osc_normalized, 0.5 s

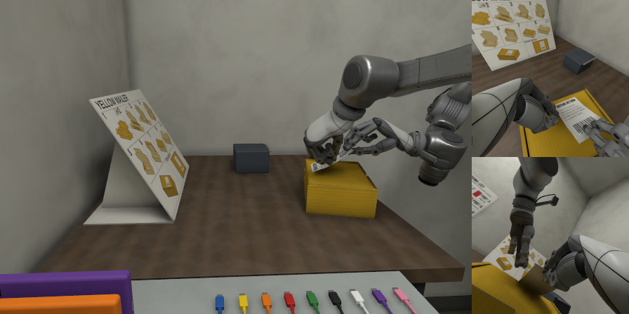R 586 -25 131, 87 -6 -49, 49 -3 87, 0, tips 18 45 133, 26 56 135, 7 56 135, -11 47 60. L 648 33 120, -34 -47 -81, -94 17 30, 0, tips 18 -44 134, 26 -55 135, 7 -53 135, -11 -45 65. Base. Camera 799 795 315, 10 -96 -26, -99 -10 1

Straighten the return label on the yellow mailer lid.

[-0.065, 0.004, -0.165, 0.000, 0.000, 0.000, 1.00, 0.000, 0.000, 0.000, 0.000, 0.000, 0.000, 0.000, 0.000, 0.000, 0.000, 0.000, 0.000, -0.001, 0.002, 0.001, 0.000, 0.000, 0.000, 1.00, 0.000, -0.006, 0.000, 0.000, 0.000, 0.000, 0.000, 0.000, 0.000, 0.000, 0.000, 0.000, 0.000, 0.000, 0.000]
